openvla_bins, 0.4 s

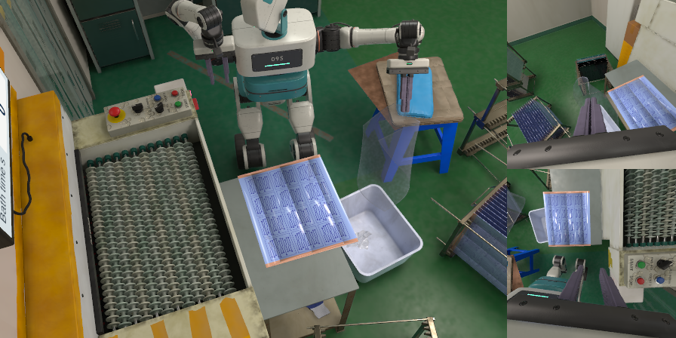R -117 -310 1678, 6 56 82, -99 12 -1, 39. L 520 -207 1667, 3 96 27, -100 1 7, 2. Camera 2361, -6 -56 -83

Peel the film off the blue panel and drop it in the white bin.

128 128 128 128 128 128 77 129 127 128 128 128 128 0
